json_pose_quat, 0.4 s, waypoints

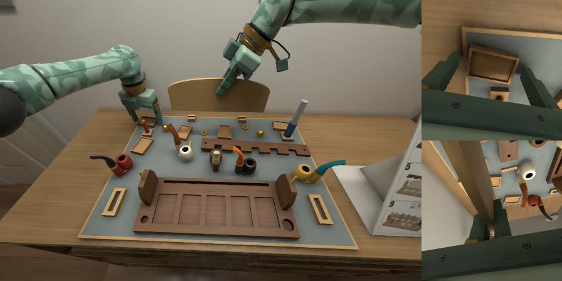R 610 -12 197, 1 50 -86, -100 1 0, 8. L 675 262 31, 0 0 -100, -15 -99 0, 92. Base. Camera 220 3 413, 68 2 -73, 3 -100 0
{"right": {"position": [0.610, -0.012, 0.197], "rotation": [0.186, -0.681, 0.684, 0.182], "gripper": 0.008}, "left": {"position": [0.675, 0.262, 0.031], "rotation": [0.000, 0.997, -0.078, 0.001], "gripper": 0.092}, "base": [0.000, 0.000, 0.000]}

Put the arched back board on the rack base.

{"right": {"position": [0.467, -0.011, 0.224], "rotation": [0.184, -0.682, 0.683, 0.184], "gripper": 0.000}, "left": {"position": [0.675, 0.262, 0.032]}}
